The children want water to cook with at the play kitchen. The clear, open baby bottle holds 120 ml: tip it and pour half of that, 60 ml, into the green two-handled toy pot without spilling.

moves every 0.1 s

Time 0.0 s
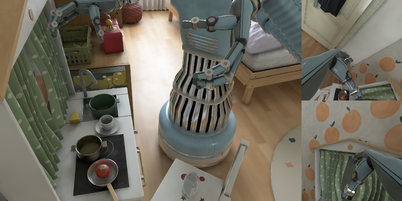C540 R445574414495575434409469471108t516523626i525655627m507655627r489656622l472656603e441537515 L520556357402521498489458590108t516477626i525345627m506345627r489344622l472344603e613580374

hold
R504499498501499499500
R509498495502497498500
R515497491504494498500e502490496
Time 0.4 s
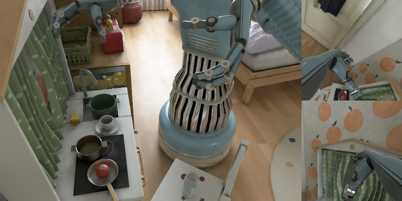C540 R448574412499577436410472468108t516523626i525655627m507655627r489656622l472656603e441537515 L520556357402521498489458590108t516477626i525345627m506345627r489344622l472344603e613580374

R521496488506491497500e505484494
R526494485507490495500e505483492
R528494483508489494500e506483490
R528494483508488495500e507484489
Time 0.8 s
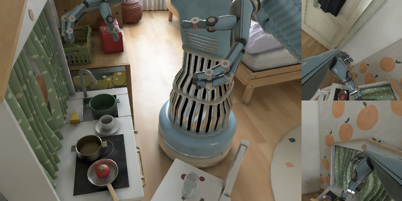C540 R460572405514583446415483451108t516523626i525655627m507655627r489656622l472656603e443530511 L520556357402521498489458590108t516477626i525345627m506345627r489344622l472344603e613580375

R526495485507489496500e505490489
R521496488505492496500
R515497491504494497500
R508497495
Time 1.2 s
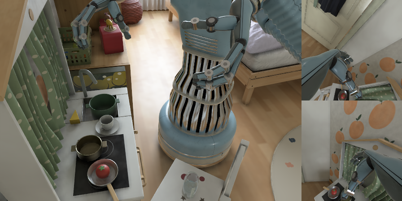C540 R468571401524586455420491441108t516523626i525655627m507655627r489656622l472656603e445526506 L520556356402521498489458590108t516477626i525345627m506345627r489344622l472344603e613580374

R503498498500499499500
hold
R500500501
R500500501
L500500501
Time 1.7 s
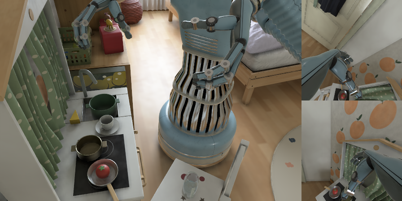C540 R469571400525586455420492440108t516523626i525655627m507655627r489656622l472656603e445526506 L520556357402521498489458590108t516477626i525345627m506345627r489344622l472344603e613580374

L497501502500502500500
L492504503500505500500
L487507504501507500500
L482510506502510500500e498508502
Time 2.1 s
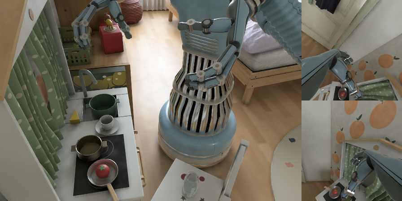C540 R469571400525586455420492440108t516523626i525655627m507655627r489656622l472656603e445526506 L517558358402521505495458590108t516477626i525345627m506345627r489344622l472344603e612582375

L478512509501513500500e499510503
L474514511501515502500e498513504
L471516514502517503500e497517504
L469516516502519505500e496519506
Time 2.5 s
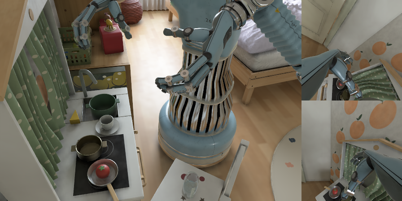C540 R469571400525586455420492440108t516523626i525655627m507655627r489656622l472656603e445526506 L507563363405520524513456589108t516477626i525345627m506345627r489344622l472344603e610588376

L468515518502519507500e496521507
L469514519501519510500e496523509
L470513520501519512500e496526511
L472510519501517515500e496527513
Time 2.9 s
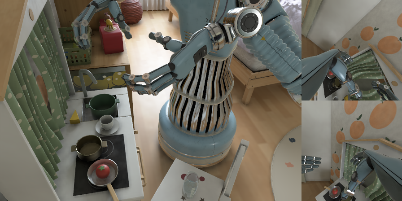C540 R469571400525586455420492440108t516523626i525655627m507655627r489656622l472656603e445526506 L492570373416506554547458578108t516477626i525345627m506345627r489344622l472344603e608598380

L476508517501514519500e497528515
L480508512501511521500e497529517
L484507506501507523500e496529520
L489507501502502524500e496529523
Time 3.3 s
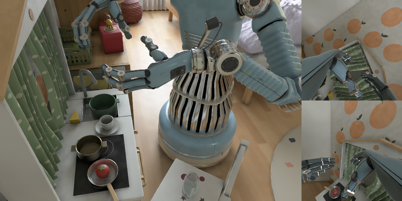C540 R469571400525586455420492440108t516523626i525655627m507655627r489656622l472656603e445526506 L483572380429481568571476567108t516477626i525345627m506345627r489344622l472344603e606610387

L495510494502496524500
L501514486502490524500
L506520481503485523500
L512527477503480520500e495530534
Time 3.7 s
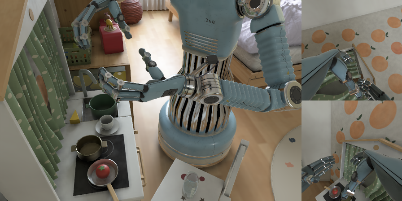C540 R469571400525586455420492440108t516523626i525655627m507655627r489656622l472656603e445526506 L483576374433454559566500575108t516477626i525345627m506345627r489344622l472344603e606620397

L518535475504475516500e494532539
L523543476505471512500e495527538
L528551478506468507500e496523537
L532556483507467503500e496520536
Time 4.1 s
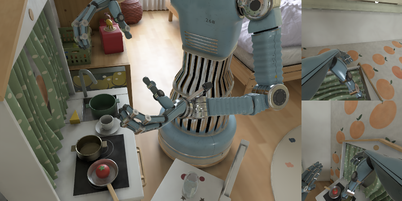C540 R469571400525586455420492440108t516523626i525655627m507655627r489656622l472656603e445526506 L492594362425439525529505596108t516477626i525345627m506345627r489344622l472344603e604631412

L536560489508466499500e496517535
L539562496508466495500e496514534
L540563504509467491500e496512533
L541561511510468489500e496510531
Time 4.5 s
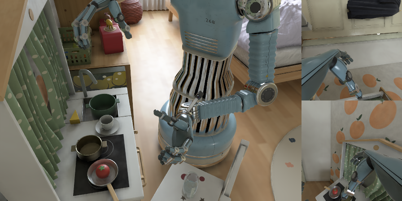C540 R469571400525586455420492440108t516523626i525655627m507655627r489656622l472656603e445526506 L509621358420444478478493597108t516477626i525345627m506345627r489344622l472344603e603638427

L541557517510470487500e496508529
L539552522510473485500e496506528
L537547526510476485500e496504526
L535541528510478485500e496503523
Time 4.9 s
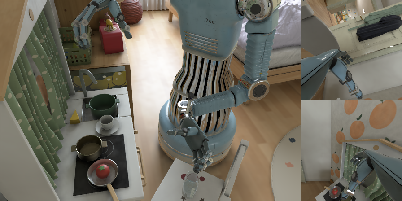C540 R469571400525586455420492440108t516523626i525655627m507655627r489656622l472656603e445526506 L525643364426464443442490581108t516477626i525345627m506345627r489344622l472344603e602641439

L531535528510481486500e496502521
L527528527509483487500e496502518
L523523526508486489500e497501515
L519517522506489491500e498501512
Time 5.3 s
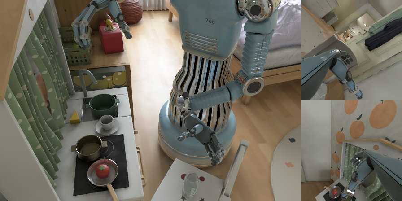C540 R469571400525586455420492440108t516523626i525655627m507655627r489656622l472656603e445526506 L539659375441488420420495560108t516477626i525345627m506345627r489344622l472344603e601641448

L515513517505492492500e498500510
L510508512504494494500e498500506
L505504507
hold
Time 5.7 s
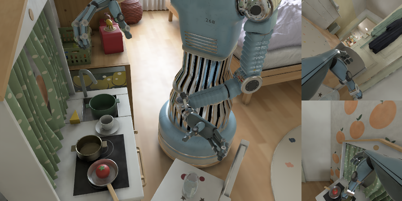C540 R469571400525586455420492440108t516523626i525655627m507655627r489656622l472656603e445526506 L545664382449500414414500551108t516477626i525345627m506345627r489344622l472344603e600641451

L501500500500499500500
hold
L500500500500500500500
R500501500
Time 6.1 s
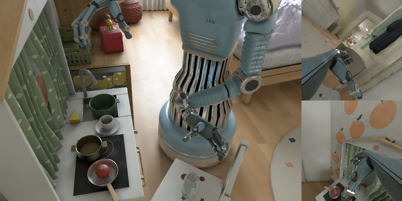C540 R469571400525586455420492440108t516523626i525655627m507655627r489656622l472656603e445526506 L545665382450500413413500550108t516477626i525345627m506345627r489344622l472344603e600641451

R500506499e504496500 L500506500e500505500
R500516499501500500500e507495499 L500515501501500500500e501513499
R499522499e506501499 L500522501501500499500e500519499
R499524499e505506498 L500524500e499521499
